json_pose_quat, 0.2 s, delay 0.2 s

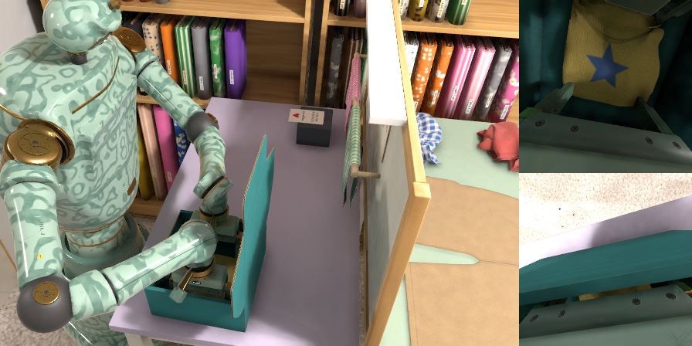R 443 -309 19, 1 -7 -100, -100 2 -1, 109. L 437 -172 24, -1 -15 -99, -100 3 1, 109. Base. Camera 668 -867 944, -13 74 -66, 99 17 0
{"right": {"position": [0.443, -0.309, 0.019], "rotation": [0.024, 0.698, -0.715, 0.028], "gripper": 0.109}, "left": {"position": [0.437, -0.172, 0.024], "rotation": [0.056, 0.696, -0.715, 0.050], "gripper": 0.109}, "base": [0.000, 0.000, 0.000]}

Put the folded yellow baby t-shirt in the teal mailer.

{"right": {"position": [0.443, -0.309, 0.027], "rotation": [0.026, 0.697, -0.716, 0.027], "gripper": 0.110}, "left": {"position": [0.437, -0.172, 0.031], "rotation": [0.056, 0.696, -0.715, 0.049], "gripper": 0.110}}
